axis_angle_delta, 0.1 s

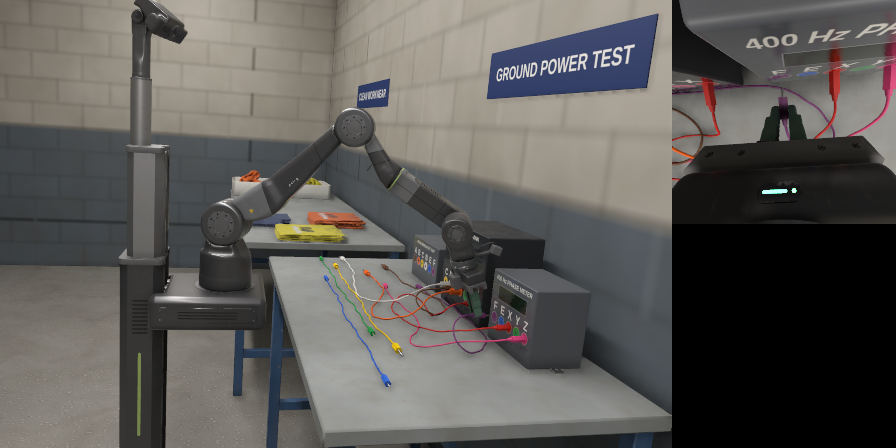R 705 -232 922, 34 1 -94, 2 -100 0, 12. Base. Camera 84 -1546 1370, 18 97 -17, 98 -17 7

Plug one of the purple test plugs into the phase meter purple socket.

position: 0.7 0.1 -0.5; rotation: 0.46 -0.78 0.41 0.3; gripper: 0.6
base: 0.0 0.0 0.0
